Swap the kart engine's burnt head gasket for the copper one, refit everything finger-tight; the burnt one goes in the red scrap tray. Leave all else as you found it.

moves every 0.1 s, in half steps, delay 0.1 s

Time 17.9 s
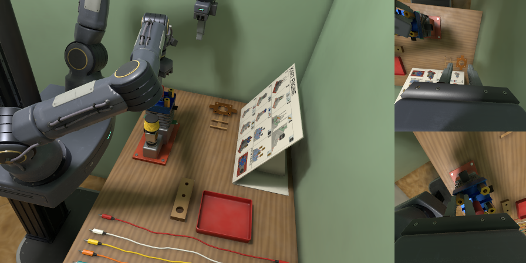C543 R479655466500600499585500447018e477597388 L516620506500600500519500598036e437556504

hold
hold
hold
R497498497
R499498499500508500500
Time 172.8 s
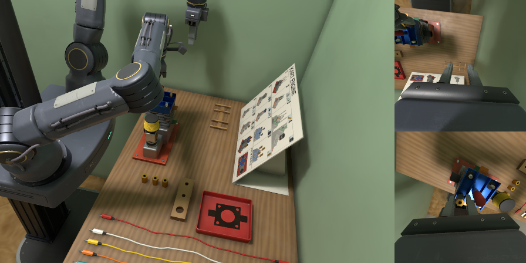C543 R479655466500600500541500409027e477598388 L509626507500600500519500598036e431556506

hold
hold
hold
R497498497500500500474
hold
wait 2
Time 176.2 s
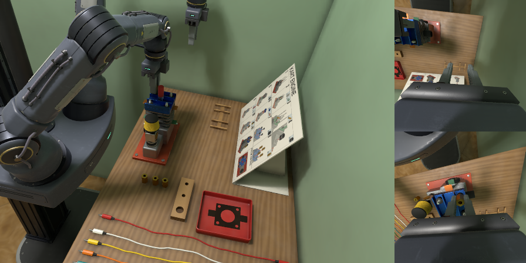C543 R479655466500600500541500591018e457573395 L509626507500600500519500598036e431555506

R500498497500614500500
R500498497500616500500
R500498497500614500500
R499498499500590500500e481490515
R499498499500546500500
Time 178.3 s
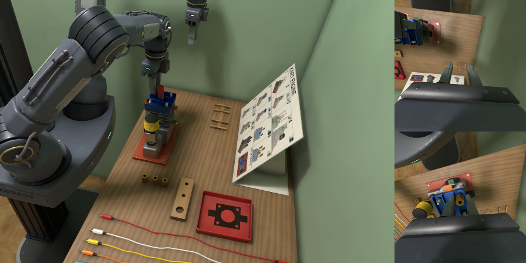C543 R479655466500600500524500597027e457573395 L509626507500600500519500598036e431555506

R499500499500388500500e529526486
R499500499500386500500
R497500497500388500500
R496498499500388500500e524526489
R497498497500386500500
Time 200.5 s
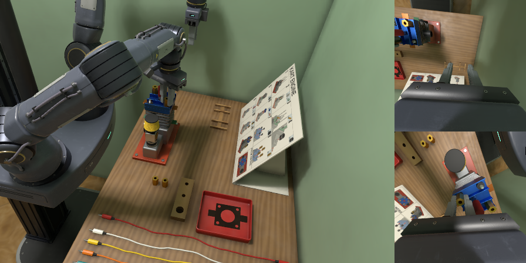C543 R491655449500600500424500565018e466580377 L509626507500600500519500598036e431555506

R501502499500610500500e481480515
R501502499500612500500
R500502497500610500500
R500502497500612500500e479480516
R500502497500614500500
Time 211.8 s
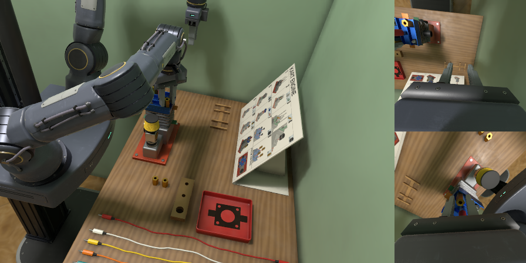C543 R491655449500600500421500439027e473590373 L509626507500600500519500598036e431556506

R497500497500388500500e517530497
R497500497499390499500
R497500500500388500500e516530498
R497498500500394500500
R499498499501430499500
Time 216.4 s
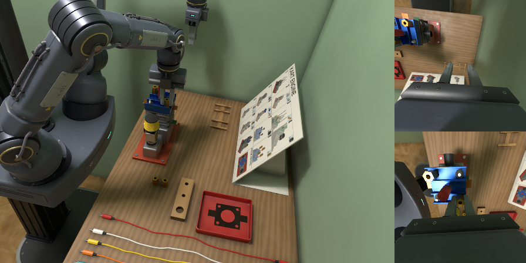C543 R491655450500600500599500487018e451567389 L509626507500600500519500598036e431555506

R500498497500500500514
R500498497500500500509
hold
hold
R496500499500492500500
R496500499500452500500e514510488
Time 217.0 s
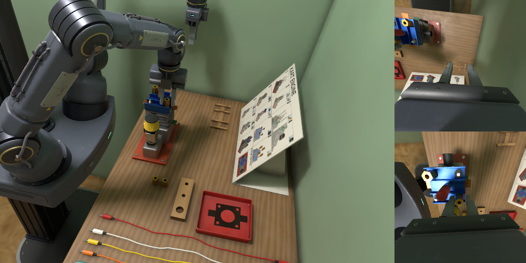C543 R491655449500600500599500487027e451567389 L509626507500600500519500598036e431555506

R496498499500410500500
R497498497500388500500
R499498499500384500500e528520477
R499500499500382500500
R499500499500384500500
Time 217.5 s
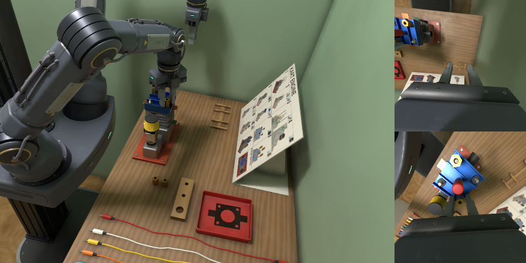C543 R491655449500600500577500564027e455570385 L509626507500600500519500598036e431555506

R496500499500380500500e526524481
R496498499500384500500
R499498499500384500500
R499498499500384500500e526528484
R499498499500386500500
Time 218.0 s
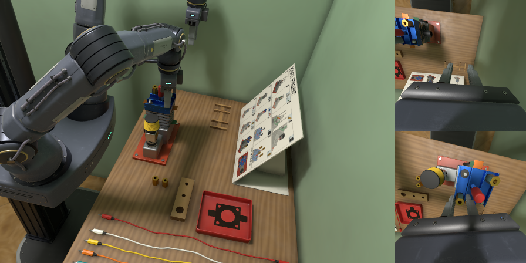C543 R491655450500600500481500598027e462576380 L509626507500600500519500598036e431555506

R497500497500384500500
R497500497500384500500e524528487
R497500497500382500500
R499498499500384500500
R497498500500382500500e524532489
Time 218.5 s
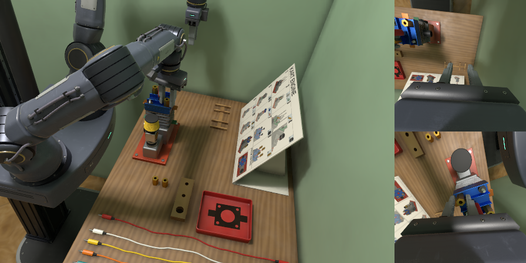C543 R491655449500600500406500534027e468583376 L509626507500600500519500598036e431555506

R497498500500382500500
R499500499500384500500
R497500497501382499500e518532492
R497500497501390499500
R497500497500430500500
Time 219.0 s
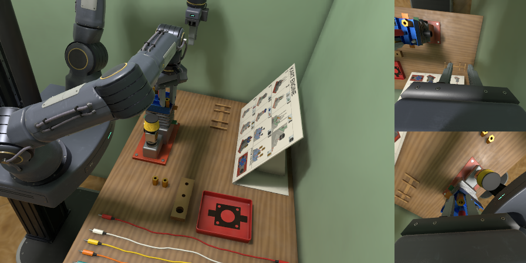C543 R491655449500600500424500436027e473590373 L509626507500600500519500598036e431555506

R499498499
R497498500500494500500
hold
hold
R497498500500502500474
hold
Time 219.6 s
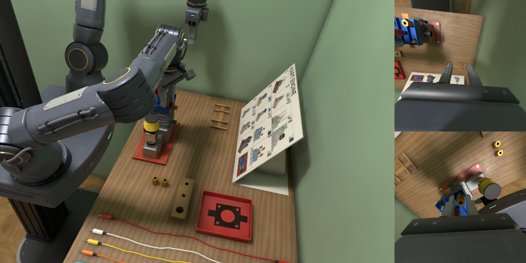C543 R491655449500600500440500420027e474593373 L509626507500600500519500598036e431556506

hold
R499500499501500499500
R500500500501506499500
R500500500501544499500e497494500
R500500500501584499500
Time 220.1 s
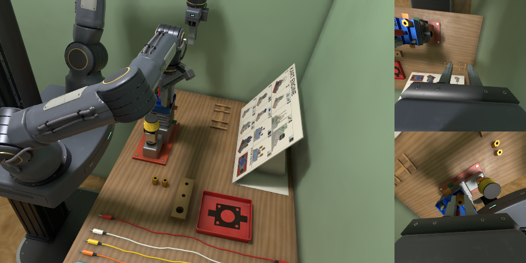C543 R491655449500600500438500422018e474592373 L509626507500600500519500598036e431556506

R500500500501606499500
R500500500501612499500e483472506
R500500500500614500500
R500500500500612500500
R500500500499612499500e482474510
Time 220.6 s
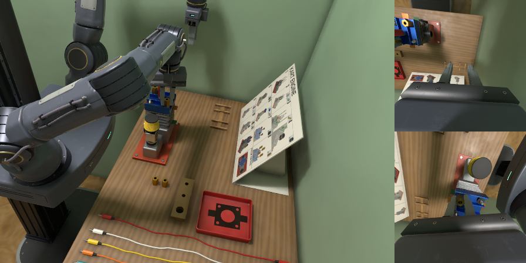C543 R491655449500600500400500497018e470586374 L509626507500600500519500598036e431555506

R500500500499614499500
R500500500500614500500
R500500500500610500500e479476513
R500500500500612500500
R500500500500614500500
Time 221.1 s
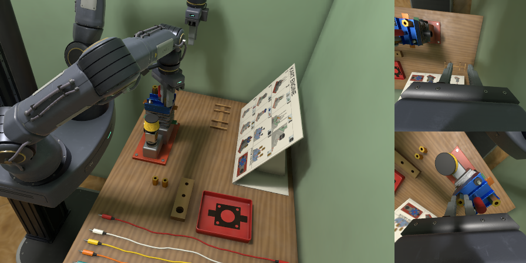C543 R491655449500600500442500582018e465579377 L509626507500600500519500598036e431555506

R500500500500614500500e479478516
R500500500499612499500
R500500500500612500500
R500500500500606500500e481482518
R500500500500572500500
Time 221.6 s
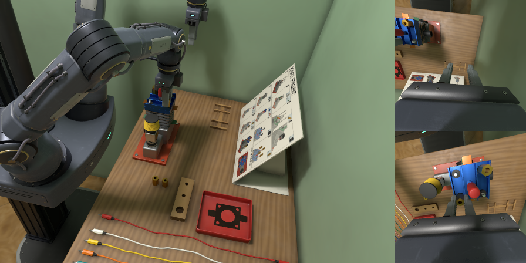C543 R491655449500600500536500593018e459573382 L509626507500600500519500598036e431555506

hold
hold
hold
R500500500500504497514
R500500500500504497513
hold
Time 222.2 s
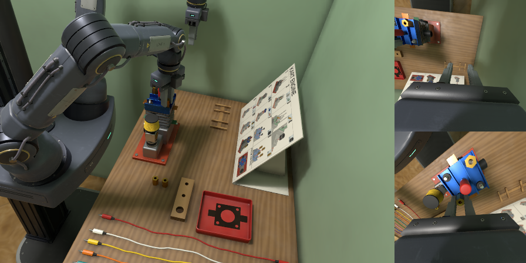C543 R491655449500600500562500578018e458572383 L509626507500600500519500598036e431555506

R500500500500502500500
hold
R497498497
R497482497
R497456497500496500500
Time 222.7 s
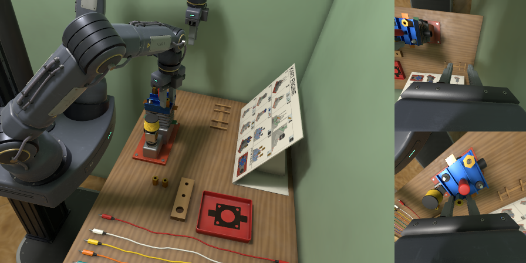C543 R491656450500600500563500578031e458572383 L509626507500600500519500598036e431555506

R497440492500492500500
R494444478500488500500
R493460455500486500500
R492476429500484500500
R490492405500482500500e469486425
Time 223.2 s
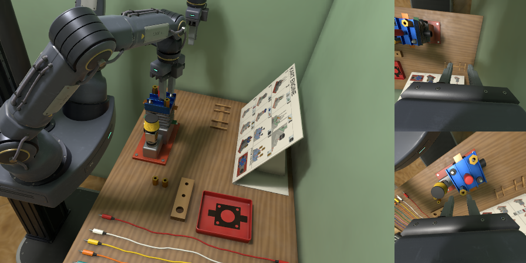C543 R490644445500600500557500582031e453568378 L509626507500600500519500598036e431555506

R487502391500478500500e464488416
R487516386500476500500
R488536396500474500500
R489562410500474500500
R491582425500476500500
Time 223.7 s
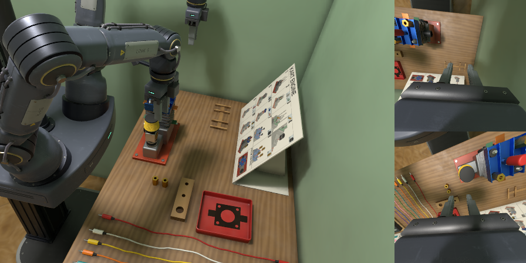C543 R488647419500600500539500592031e444565359 L509626507500600500519500598036e431555506

R491600434499478501500
R493606444500480500500e530530474
R493610458500484500500e542536482
R495608473499490499500e551540496
R494600486499494499500
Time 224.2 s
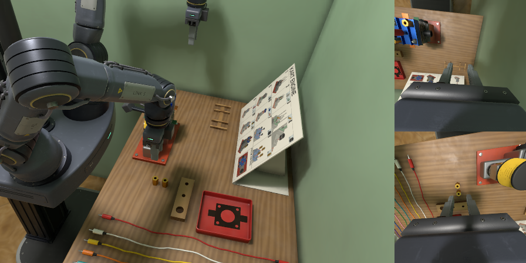C543 R487672403500600500521500598031e448570351 L509626507500600500519500598036e431555506

R497576494
R497548500
R497522500
hold
hold
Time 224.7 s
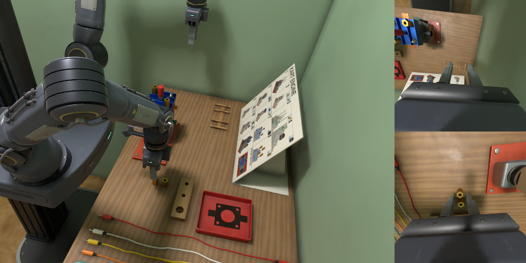C543 R486690402500600500519500598031e457577353 L509626507500600500519500598036e431555506

R499518499
R499540499
R499548499
R500542500
R499524501
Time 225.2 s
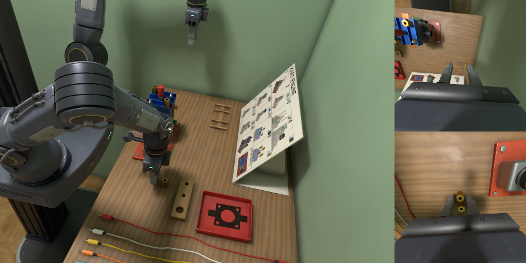C543 R486696402500600500519500598031e461580355 L509626507500600500519500598036e431555506

R497508500
hold
hold
R499500499500500500470
hold
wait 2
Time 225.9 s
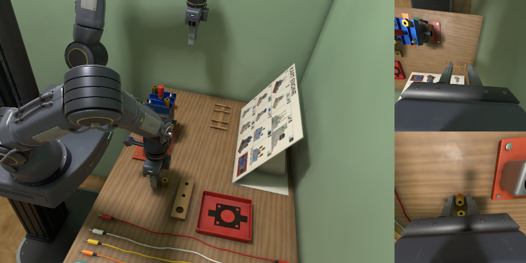C543 R486699402500600500519500598031e463582356 L509626507500600500519500598036e431555506

hold
hold
R499492499
R499466499
R499432499
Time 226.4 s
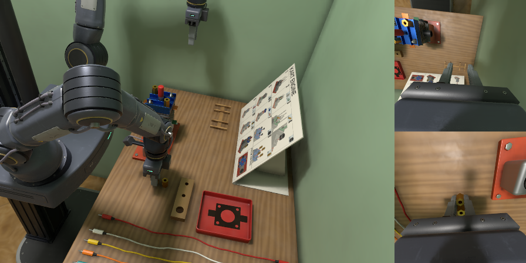C543 R486698402500600500519500598018e462582356 L509626507500600500519500598036e431555506

R499396501500494500500e444458472
R500376506500482500500e435456469
R502372516500452500500e443464476
R502376527501422501500e460476484
R502386535500396503500e480490489
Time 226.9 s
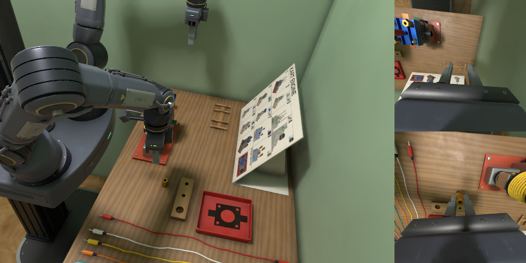C543 R487670404501600500495500600018e449571350 L509626507500600500519500598036e431555506

R503402538499384501500e500504494
R504414542500378500500e513512498
R503420544500378500500e523514502
R504430548500376500500e534520510
R504440554500376500500e543526519
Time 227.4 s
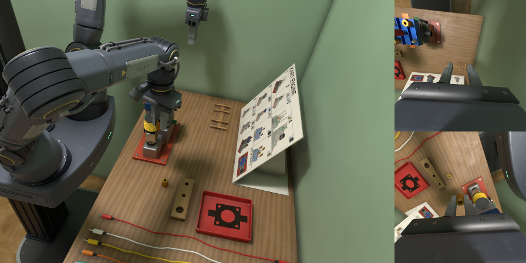C543 R488646414500600500412500547018e448571348 L509626507500600500519500598036e431555506

R505456562500376500500e555532530
R506470566500380500500e559536539
R508484573500378500500e562540550
R507494578501378499500e560544559
R507498580501378499500e556544566
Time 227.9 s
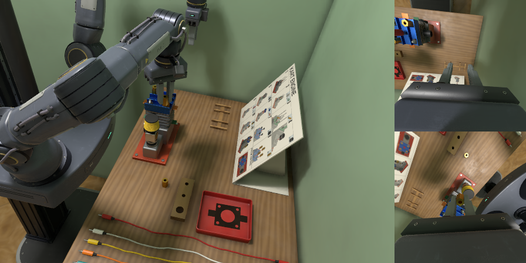C543 R490638432499600500419499442018e461580357 L509626507500600500519500598036e431555506

R507498580501380499500e549542571
R507498580501380499500e542540575
R507500580501378499500e535540580
R507502578501382499500e526538580
R506506572500386500500e519534576
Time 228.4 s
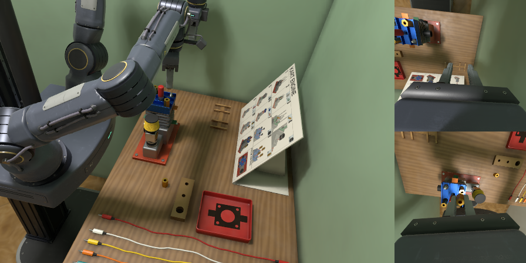C543 R492638453500600500513500401018e473591376 L509626507500600500519500598036e431555506

R505522556500406500500e514532558
R502538535501434499500e514532532
R501554517501458499500e516536509
R499554504501476499500
R497536497
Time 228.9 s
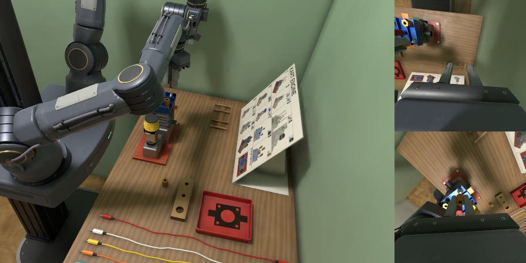C543 R494647464500600500571500429018e478600388 L509626507500600500519500598036e431555506

R497514497
hold
hold
R497498497
R496498496
R496506496
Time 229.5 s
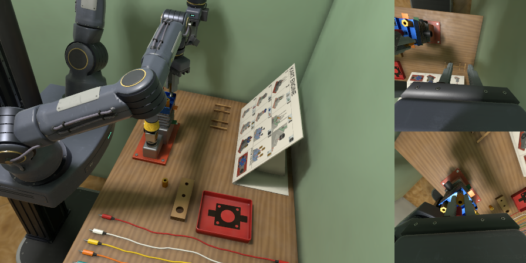C543 R494650464500600500572500431018e479602388 L509626507500600500519500598036e431555506

R496516499
R499522499
R499520499
R497512497
hold
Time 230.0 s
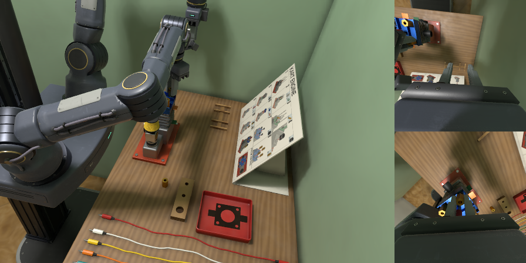C543 R493654463500600500572500431018e479603387 L509626507500600500519500598036e431555506

hold
R499502499500544500500
R497502500500588500500e496490502
R497502500500610500500
R499502501500612500500
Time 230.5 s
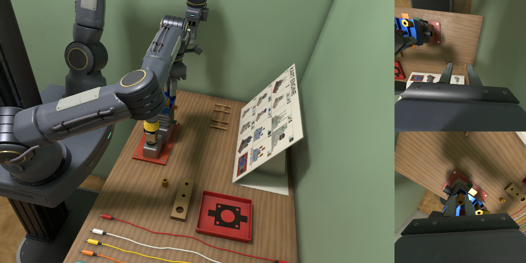C543 R493654464500600500541500409018e479602387 L509626507500600500519500598036e431555506

R499502501500614500500e492482503
R499502501500612500500
R499502501500612500500e492484503
R499502501500612500500
R500502500500614500500
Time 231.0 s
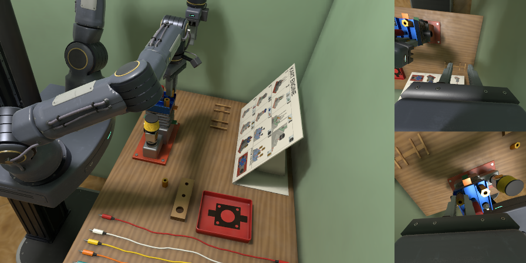C543 R493655464500600500445500417018e477597387 L509626507500600500519500598036e431555506

R500502500500610500500e490482505
R500502500500612500500
R501502501500614500500
R501502501500612500500e487482507
R500502500500614500500
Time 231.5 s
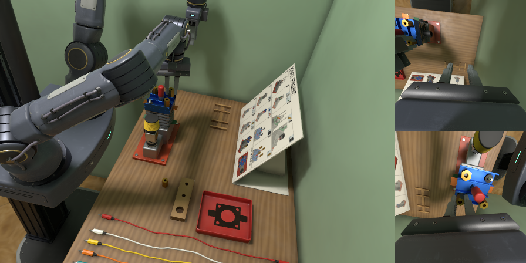C543 R493655464500600500400500500018e473591388 L509626507500600500519500598036e431555506

R501502499500614500500
R501502499500612500500e485480508
R501502499500614500500
R501502499500614500500
R501502499500612500500e485482510
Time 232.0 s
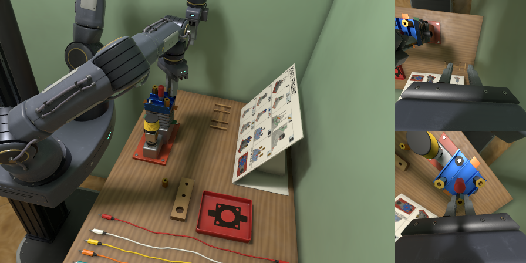C543 R494655464500600500446500584018e469585390 L509626507500600500519500598036e431555506

R501502499500614500500
R500502497500612500500
R500502497500612500500e482480513
R500502497500614500500
R500502497500614500500
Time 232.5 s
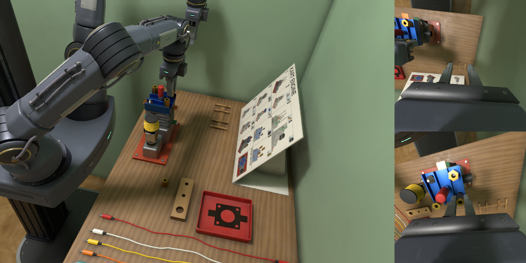C543 R494655464500600500542500591018e464579393 L509626507500600500519500598036e431555506

R500502497500612500500e479484516
R499502499499612499500
R499502499500614500500
R499502499500606500500e482486516
R499502499499568499500
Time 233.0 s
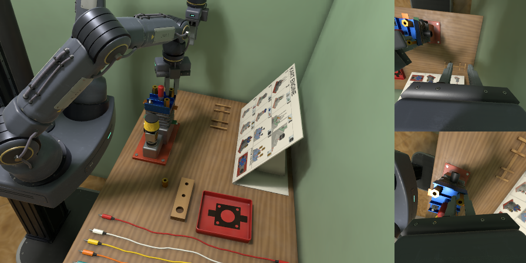C543 R493655463500600500599500515018e458574397 L509626507500600500519500598036e431556506

R499502499500528500500
hold
hold
R499502499500500500515
R499502499500500500509
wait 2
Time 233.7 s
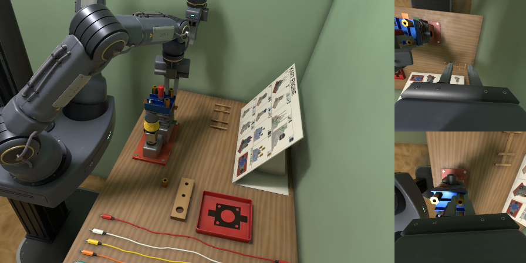C543 R493655463500600500600500494018e456573398 L509626507500600500519500598036e431555506

R497500497500494500500
R497498497500456500500
R497496497500414500500
R499498499500392500500e524518484
R499498499500390500500
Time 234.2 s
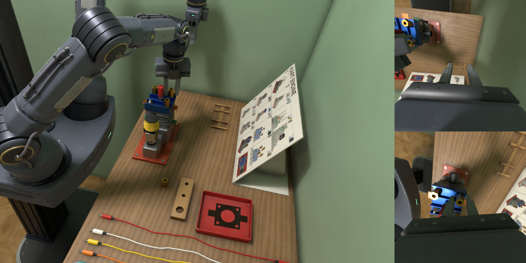C543 R494655463500600500597500525027e458574397 L509626507500600500519500598036e431555506

R497500500500388500500
R496498499500388500500e524522484
R497498497500388500500
R499498499500388500500
R499498499501388499500e522524488
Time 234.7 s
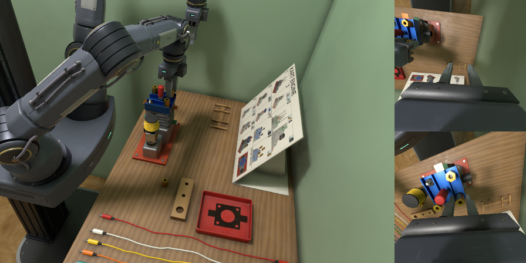C543 R494655463500600500532500595027e464580393 L509626507500600500519500598036e431555506

R499498499500388500500
R497500497500386500500
R497498500500388500500
R497500500500390500500e520526491
R499500499500390500500
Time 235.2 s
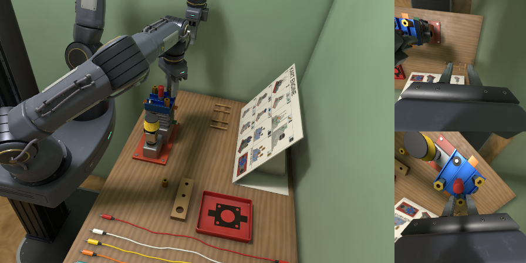C543 R494655463500600500436500577027e469585390 L509626507500600500519500598036e431555506

R497498497500386500500
R497498497500386500500e518526492
R497498500500390500500
R499500499500386500500
R499498499501386499500e514524497
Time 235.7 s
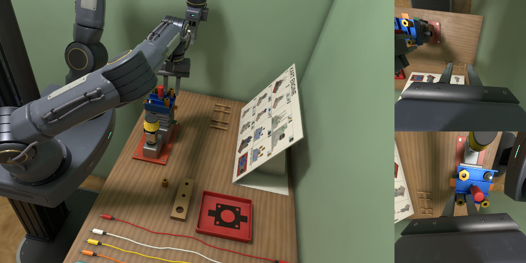C543 R494655463500600500401500489027e474592388 L509626507500600500519500598036e431555506

R497498497501386499500
R499498499500388500500
R497498500500388500500e513526501
R497500500500386500500
R499498499501388499500
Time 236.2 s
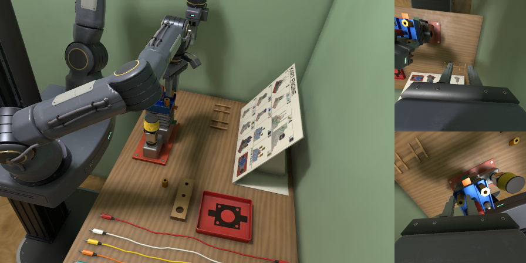C543 R494655464500600500457500410027e477597387 L509626507500600500519500598036e431556506

R497498497501388499500e511522500
R497498497500396500500
R499500499499434499500
R497498500500472500500
hold
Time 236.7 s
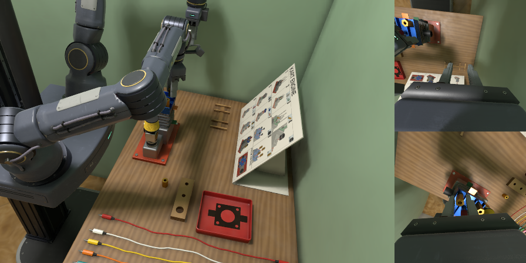C543 R494655464500600500543500410027e479602387 L509626507500600500519500598036e431555506

hold
R499500499501502499474
hold
hold
hold
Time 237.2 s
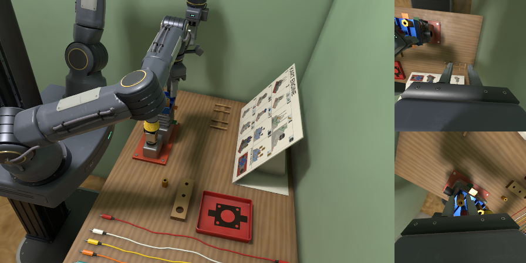C543 R494655464500600500544500410021e479602387 L509626507500600500519500598036e431555506

hold
R497498497500500500500
R497498497500508500500
R497498497500546500500e499496501
R499498499500586500500
R499498499500610500500
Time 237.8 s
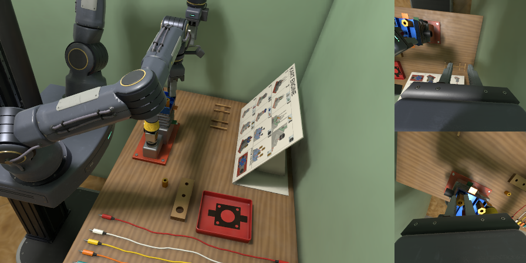C543 R494655464500600500525500403018e479602387 L509626507500600500519500598036e431555506

R497498500500614500500e490480505
R497498500500614500500
R497498500500616500500e490482505
R497498500500616500500
R497498500500616500500
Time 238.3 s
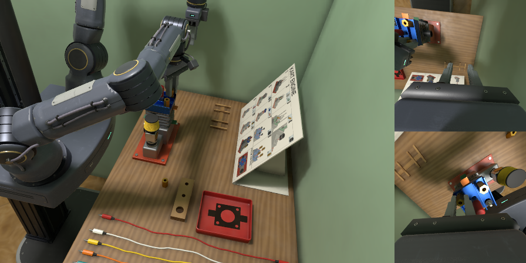C543 R494655463500600500431500428018e476596387 L509626507500600500519500598036e431556506

R499498501500616500500e489480506
R499498501500614500500
R499498501500614500500
R499498501500614500500e485478508
R499498501500612500500
